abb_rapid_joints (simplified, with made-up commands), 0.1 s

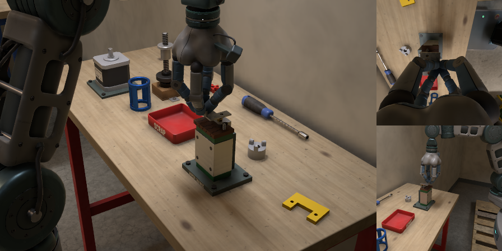R joints 43 -63 20 79 -1 81 -115, 567 29 995, 0 0 -100, -71 70 0, 3, tips 0 -11 156, 12 0 156, 0 11 157, -11 0 156. Torso joints 519. Camera 147 -634 1396, 44 75 -50, 86 -51 -1
MoveAbsJ [43.1,-63.2,19.9,79.1,-0.8,81.1,-114.7], v10, fine, tool0;
g_MoveTo 2.7;
Set_thumb [0.0,-10.7,156.4];
Set_index [11.7,0.0,156.2];
Set_middle [0.0,11.1,156.6];
Set_ring [-11.4,0.0,155.9];
Set_torso [519.1];

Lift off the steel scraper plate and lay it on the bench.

MoveAbsJ [41.3,-66.3,17.5,81.5,-0.7,81.0,-109.9], v200, fine, tool0;
g_MoveTo 0.0;
Set_thumb [0.0,7.4,145.4];
Set_index [-14.2,0.0,139.2];
Set_middle [0.0,-15.8,138.6];
Set_ring [13.3,0.0,138.9];
